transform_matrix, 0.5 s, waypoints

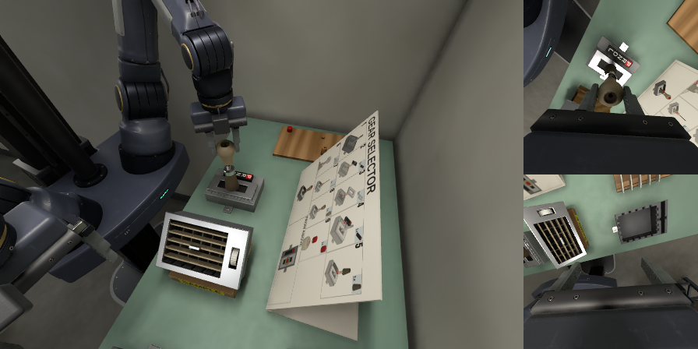R 380 -220 284, 0 0 -100, 0 -100 0, 110. L 352 161 200, 0 0 -100, 77 64 0, 44. Base. Camera 632 -181 592, -31 58 -75, 89 45 -2
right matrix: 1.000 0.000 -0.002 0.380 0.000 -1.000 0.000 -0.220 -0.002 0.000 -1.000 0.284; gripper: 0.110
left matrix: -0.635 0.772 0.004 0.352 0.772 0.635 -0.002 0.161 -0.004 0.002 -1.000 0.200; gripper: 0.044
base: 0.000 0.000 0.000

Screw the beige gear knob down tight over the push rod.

right matrix: 1.000 0.000 -0.001 0.380 0.000 -1.000 0.000 -0.220 -0.001 0.000 -1.000 0.284
left matrix: -0.635 0.772 0.005 0.352 0.772 0.635 -0.002 0.160 -0.005 0.002 -1.000 0.189; gripper: 0.034
